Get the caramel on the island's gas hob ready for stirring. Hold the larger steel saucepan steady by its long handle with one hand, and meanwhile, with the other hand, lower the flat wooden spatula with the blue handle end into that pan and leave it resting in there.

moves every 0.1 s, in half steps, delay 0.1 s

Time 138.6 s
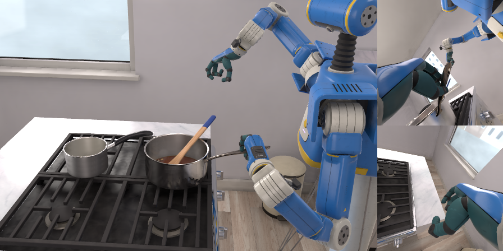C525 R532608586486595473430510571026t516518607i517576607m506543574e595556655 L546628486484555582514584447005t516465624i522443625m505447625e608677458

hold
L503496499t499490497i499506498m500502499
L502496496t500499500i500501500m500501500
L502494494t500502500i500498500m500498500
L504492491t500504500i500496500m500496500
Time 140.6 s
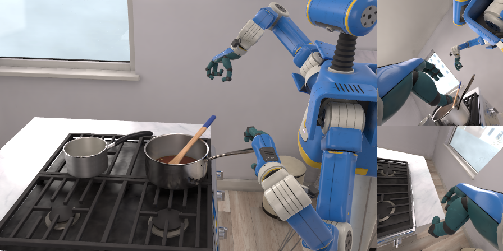C525 R532608586486595473430510571026t516518607i517576607m506543574e596556655 L545612456484555582514584447055t515489624i522418625m505418625e598664435

hold
hold
hold
hold
hold
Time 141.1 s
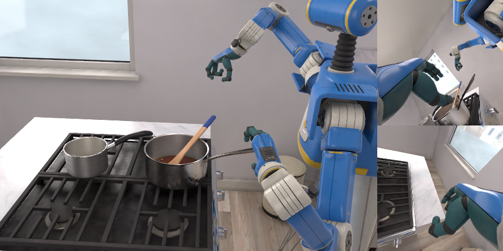C525 R532608586486595473430510571026t516518607i517576607m506543574e596556655 L545612456484555582514584447055t515489624i522418625m505418625e598664435

hold
hold
hold
hold
hold
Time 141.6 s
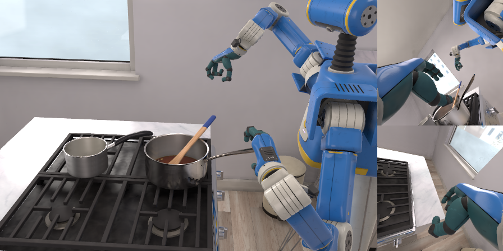C525 R532608586486595473430510571026t516518607i517576607m506543574e596556655 L545612456484555582514584447055t515489624i522418625m505418625e598664435

hold
hold
hold
hold
hold
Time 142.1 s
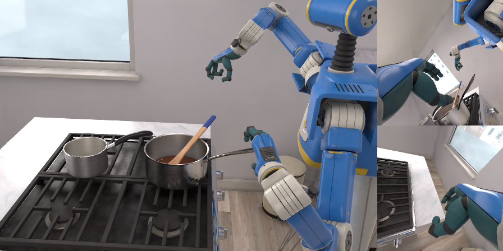C525 R532608586486595473430510571026t516518607i517576607m506543574e596556655 L545612456484555582514584447055t515489624i522418625m505418625e598664435

done
